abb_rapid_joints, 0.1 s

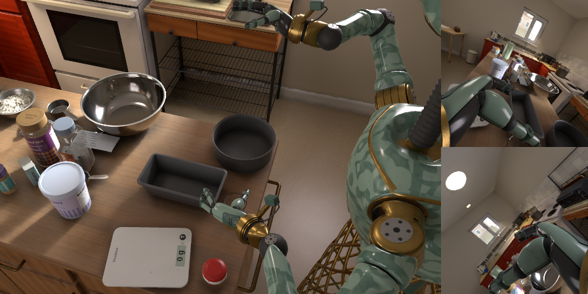R joints 146 68 65 132 33 68 -3, 455 -207 531, 85 52 9, 52 -85 -3, 81, tips 13 -10 103, 18 89 104, 3 90 105. L joints 71 66 82 133 -10 33 -15, 407 66 229, 24 -90 -36, -96 -27 5, 81, tips 13 10 103, 18 -89 104, 3 -89 105. Torso joints 845. Camera 265 560 947, 20 -65 -74, -95 -30 0
T_ROB_R: MoveAbsJ [146.4,67.6,65.2,132.2,33.1,67.6,-2.6], vmax, fine, tool0;
T_ROB_R: g_MoveTo 80.6;
T_ROB_R: Set_thumb [12.6,-10.3,103.3];
T_ROB_R: Set_index [17.8,89.0,104.3];
T_ROB_R: Set_middle [3.4,89.6,105.3];
T_ROB_L: MoveAbsJ [71.3,66.5,81.7,132.8,-9.8,32.6,-15.3], vmax, fine, tool0;
T_ROB_L: g_MoveTo 80.6;
T_ROB_L: Set_thumb [12.7,10.3,103.3];
T_ROB_L: Set_index [17.8,-89.0,104.3];
T_ROB_L: Set_middle [3.4,-89.5,105.3];
Set_torso [844.9];

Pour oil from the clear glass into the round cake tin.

T_ROB_R: MoveAbsJ [146.3,67.5,65.2,132.1,33.0,67.6,-2.6], vmax, fine, tool0;
T_ROB_L: MoveAbsJ [64.2,68.9,86.0,131.9,-11.6,26.8,-20.7], vmax, fine, tool0;
